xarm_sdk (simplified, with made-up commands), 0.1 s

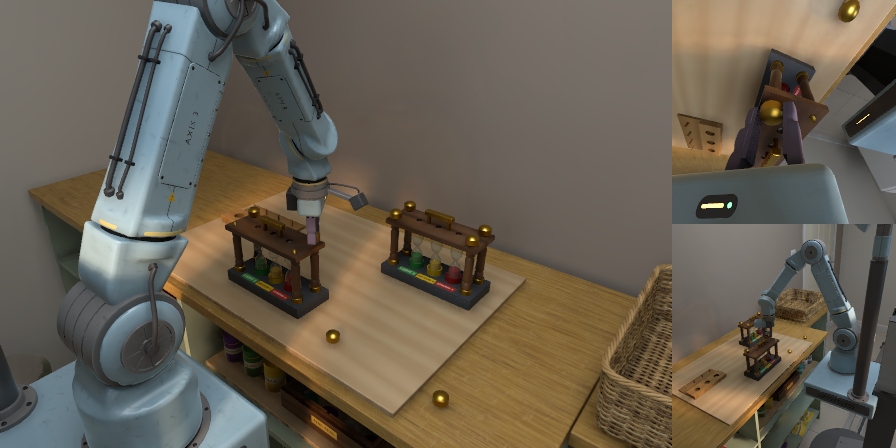R 461 65 168, 0 -1 -100, -83 -56 0, 25. Base. Camera -135 -514 614, 67 59 -45, 65 -76 -1
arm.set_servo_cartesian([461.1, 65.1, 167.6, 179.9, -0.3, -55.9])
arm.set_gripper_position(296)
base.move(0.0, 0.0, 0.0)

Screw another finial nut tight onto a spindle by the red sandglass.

arm.set_servo_cartesian([458.9, 69.6, 167.6, 179.9, -0.3, -79.4])
arm.set_gripper_position(3)
base.move(0.0, 0.1, 0.0)
